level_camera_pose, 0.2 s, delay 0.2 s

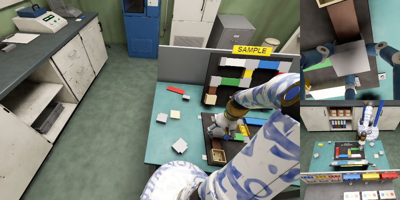R 346 625 325, 1 100 1, -60 0 80, 51, tips 0 -34 146, 29 16 146, -29 17 146. Base. Camera 1553, 0 76 66, 100 0 0
R587656331501600501440500580051t500500500i500500500m500500500 B500500500

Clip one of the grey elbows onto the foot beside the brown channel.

R587657332501600501441500581037t500521492i476484488m524486489
